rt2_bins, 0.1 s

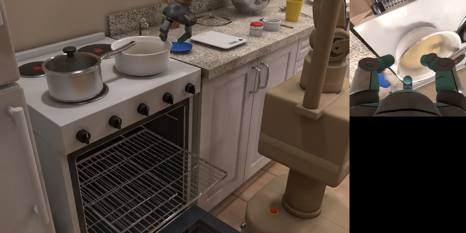R 453 387 1041, 25 23 -94, 70 63 34, 59, tips 0 -40 120, 34 20 120, -34 20 120. Camera -439 1291 1414, 61 -63 -49, -72 -69 0

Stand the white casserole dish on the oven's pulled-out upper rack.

0 130 130 118 128 128 128 160 128 130 128 127 127 128 129 127 128
